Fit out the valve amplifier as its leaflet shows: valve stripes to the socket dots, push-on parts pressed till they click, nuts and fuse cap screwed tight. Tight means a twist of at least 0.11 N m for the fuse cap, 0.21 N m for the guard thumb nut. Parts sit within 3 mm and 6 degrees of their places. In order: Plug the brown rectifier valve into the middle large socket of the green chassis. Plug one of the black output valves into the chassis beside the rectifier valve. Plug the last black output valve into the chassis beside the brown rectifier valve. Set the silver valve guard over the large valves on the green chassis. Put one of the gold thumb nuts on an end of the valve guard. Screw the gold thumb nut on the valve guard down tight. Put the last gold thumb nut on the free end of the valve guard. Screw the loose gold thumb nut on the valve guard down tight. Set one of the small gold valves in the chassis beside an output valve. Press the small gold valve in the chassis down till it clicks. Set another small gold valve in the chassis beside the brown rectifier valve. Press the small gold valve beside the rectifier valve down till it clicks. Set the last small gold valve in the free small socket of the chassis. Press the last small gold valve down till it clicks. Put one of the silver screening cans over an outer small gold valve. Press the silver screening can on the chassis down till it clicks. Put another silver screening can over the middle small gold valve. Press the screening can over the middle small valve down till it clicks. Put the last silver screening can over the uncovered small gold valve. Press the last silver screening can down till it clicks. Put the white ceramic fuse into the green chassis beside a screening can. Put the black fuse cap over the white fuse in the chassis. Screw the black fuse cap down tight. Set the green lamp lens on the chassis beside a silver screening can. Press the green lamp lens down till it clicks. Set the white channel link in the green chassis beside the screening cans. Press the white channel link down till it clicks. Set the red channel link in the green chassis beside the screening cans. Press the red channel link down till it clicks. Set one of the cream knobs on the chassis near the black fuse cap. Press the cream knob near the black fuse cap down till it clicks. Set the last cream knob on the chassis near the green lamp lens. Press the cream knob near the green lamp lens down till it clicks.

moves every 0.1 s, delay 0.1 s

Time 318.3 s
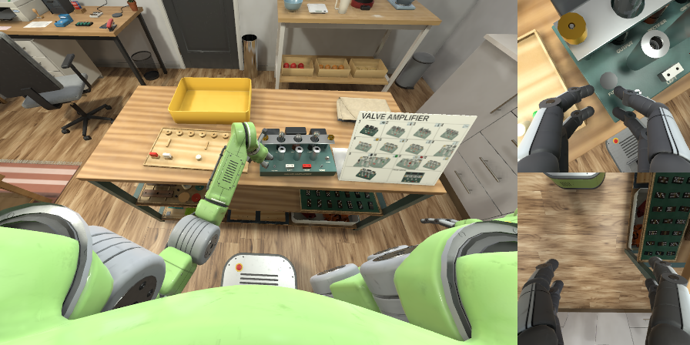C559 R652650273500600500502500600126t518426647i518574647m482574647r482426647e582613253 L506652361523592532581500442026t518520646i518478646m482478647r482522647e462613272

L509499500t501503501
L503499506
L503499510
L507499510i500504499
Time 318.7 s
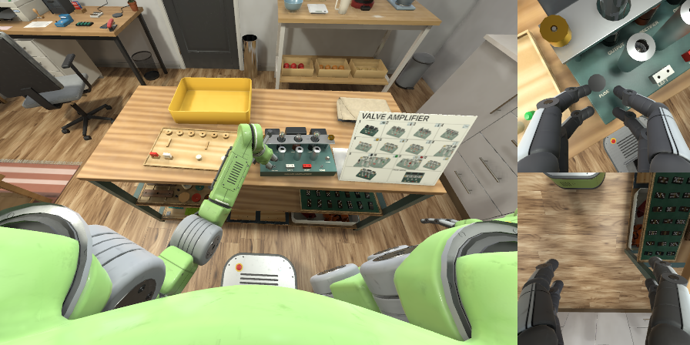C559 R652650273500600500502500600126t518426647i518574647m482574647r482426647e582613253 L510652361522592532582500442031t519521646i518475647m482478647r482522647e464613273

L509500507i500506499
L509499504i500508499
L502499506
L493499509i500510498
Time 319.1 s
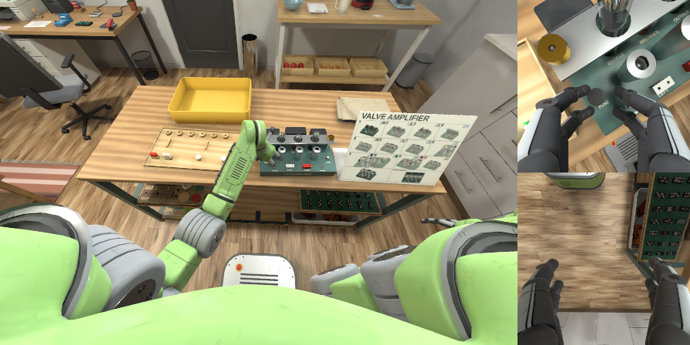C559 R652650273500600500502500600126t518426647i518574647m482574647r482426647e582613252 L513652364522592532582500442033t519522647i518473647m482478647r482522647e465612276

L486499509
L483500506i500500499
L489499499i500497501
L495499492i500496501
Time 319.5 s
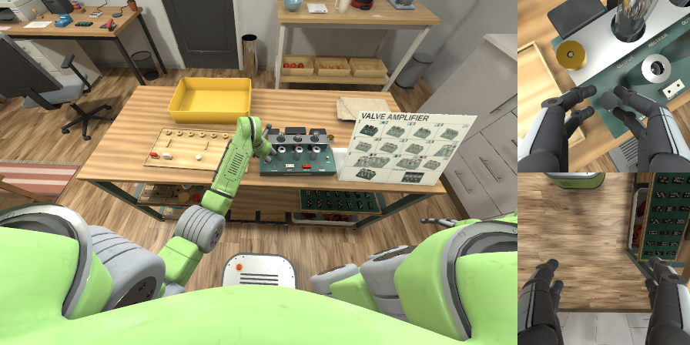C559 R652650273500600500502500600126t518426647i518574647m482574647r482426647e582613253 L509652368523592532581500442025t519523647i518482646m482478647r482522647e464611278

L496500488
L493499488t499496499
L489499492
L489500495t499495498
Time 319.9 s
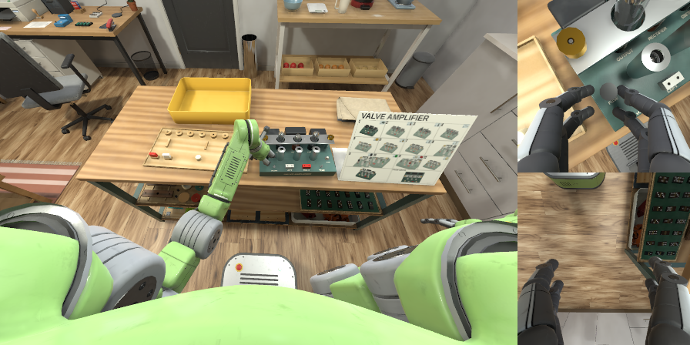C559 R652650273500600500502500600126t518426647i518574647m482574647r482426647e581613252 L507652364523592532581500442031t519526648i518478647m482478647r482522647e463612275

L496500492t499493498
L505499489t499492498
L513499489
L515500493t500501500
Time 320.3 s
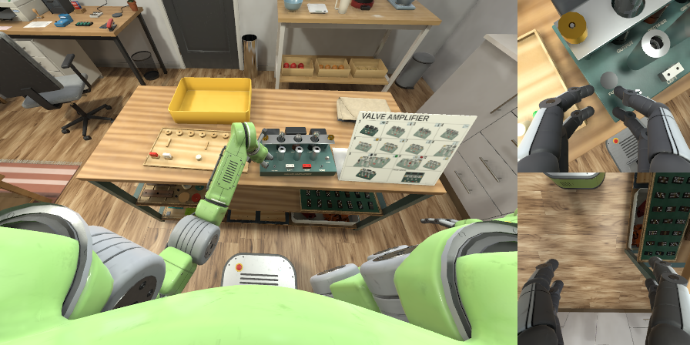C559 R652650273500600500502500600126t518426647i518574647m482574647r482426647e582613253 L506652361523592532581500442026t518520646i518478647m482478647r482522647e462613272

L509500500t501503501
L503499506
L503499510
L506499511i500505499
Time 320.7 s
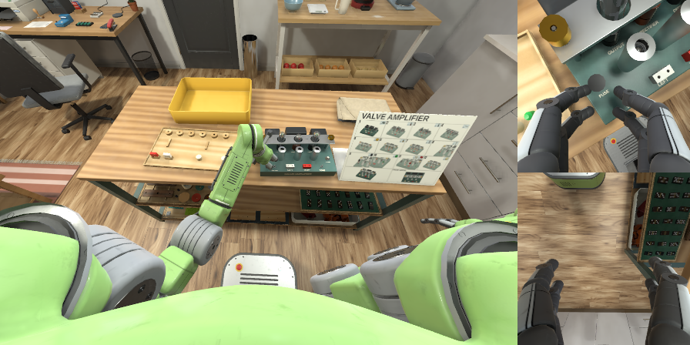C559 R652650273500600500502500600126t518426647i518574647m482574647r482426647e582613253 L510652361522592532582500442031t518522647i518474647m482478647r482522647e464613273

L509500507i500506499
L509499504i500507499
L502498506i500508499
L493499507i500509498
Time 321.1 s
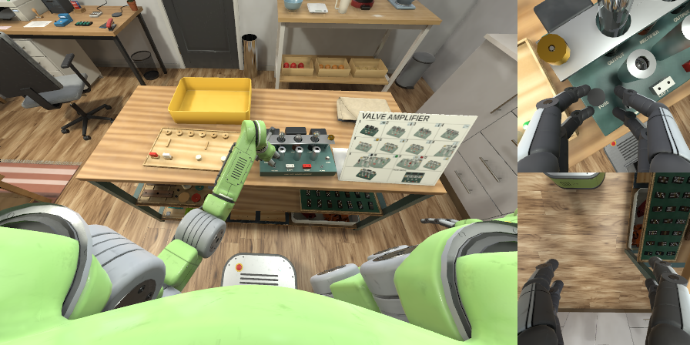C559 R652650273500600500502500600126t518426647i518574647m482574647r482426647e582613252 L513653364522592532582500442033t519522647i518473647m482478647r482522647e465612276

L488499500i500507498
L488499491500499500500i500500499
L494499491498494500500i500497501
L500499495496488501500i500497501
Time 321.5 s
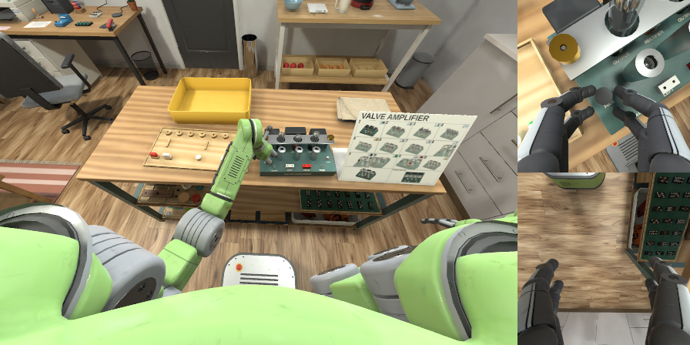C559 R652650273500600500502500600126t518426647i518574647m482574647r482426647e582613252 L510652364523592532582500442025t519522647i518481646m482478647r482522647e464612276

L503499498495486502500
L502499499495485502500
L502499499495485502500
L502498498496485502500
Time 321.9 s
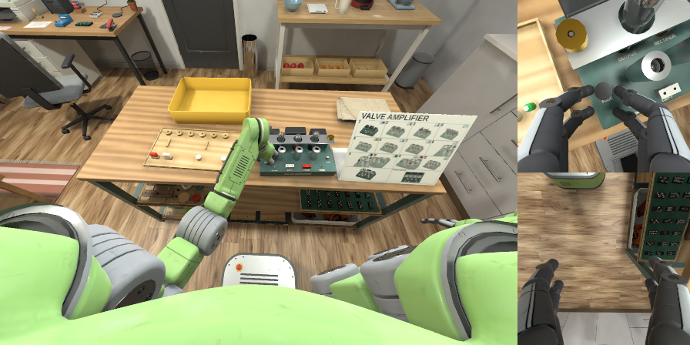C559 R652650273500600500502500600126t518426647i518574647m482574647r482426647e582613253 L510652363514594530591499459028t519522647i518478647m482478647r482522647e467611278

L502498498496485502500
L502499498497486502500
L501499499498491501500
hold
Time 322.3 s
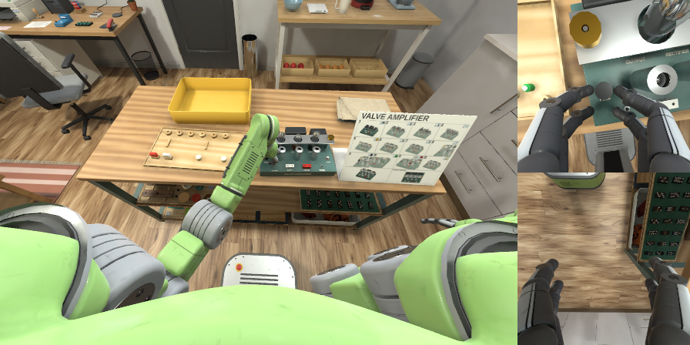C559 R652650273500600500502500600126t518426647i518574647m482574647r482426647e582613253 L511652363505596526598500481028t519522647i518478647m482478647r482522647e470609281

hold
hold
L498499499t500495500i500506500m500505500r500495500
L498500499
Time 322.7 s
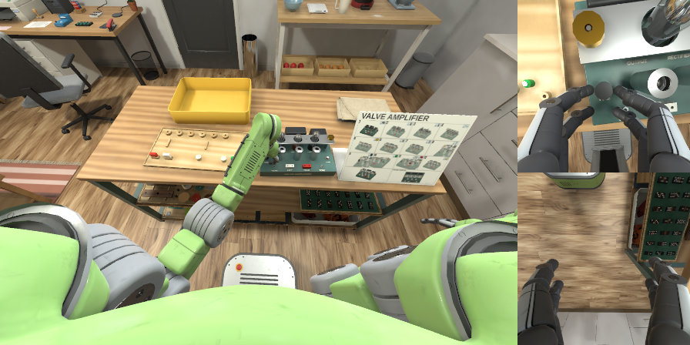C559 R652650273500600500502500600126t518426647i518574647m482574647r482426647e582613253 L511652363504597525599500483028t519522647i518478647m482478647r482522647e471608281

Lt500495500m500505500
Lt500500499i500501500m500505500r500495500
Lt500492497i500511496m500509497r500491497
L499500499500502500500t500480491i500528487m500524488r500476488
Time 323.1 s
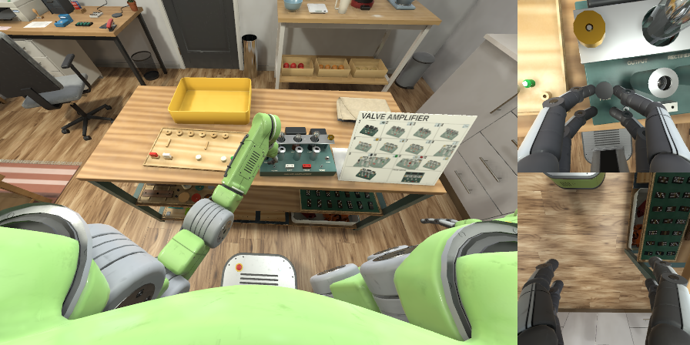C559 R652650273500600500502500600126t518426647i518574647m482574647r482426647e582613253 L511652363504597526599500483023t519520647i518481647m482484647r482516647e470608281

L498499499500508500500t500471485i500540476m500535478r500465478
L496499499500513500500t500471485i500540476m500528481r500472482
L496498500501516500500t500473487i500539478m500523486r500477487
L496497500501517500500i500537479m500522487r500478487
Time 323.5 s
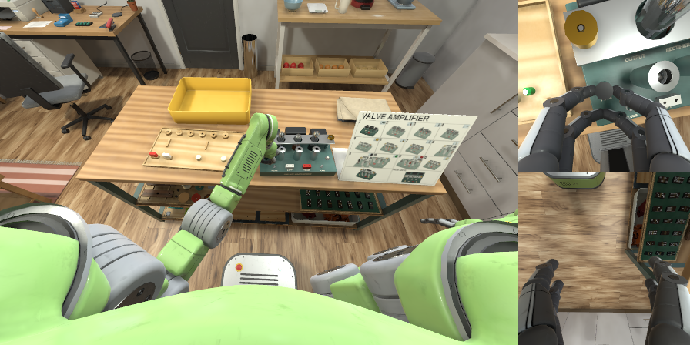C559 R652650272500600500502500600126t518426647i518574647m482574647r482426647e582613252 L510652362508597524595500470018t519517646i518483646m482495641r482505641e469608281

L496497500500517500500t499474488i500536480m500522488r500479488
L496497501500517500500t499475488i500535481m500521488r500480488
L496497501501517499500t499476489i500534482m500520489r500481489
Re501501500 L496497501501518499500t499477489i500533483m500519489r500482490e496494502
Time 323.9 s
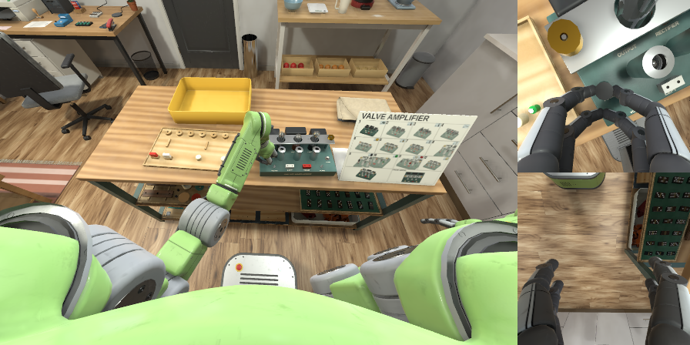C559 R652650272500600500502500600126t518426647i518574647m482574647r482426647e582613252 L509652363513597522585500447018t519517646i518483646m482495642r482505641e468608281

L496497501500518500500t499478490i500532484m500518490r500483491
L497497501500517500500i500531485m500517491r500484491
L497497501501517500500t499478490i500530485m500516491
L497497501501516499500t499479491i500530486m500516492r500485492
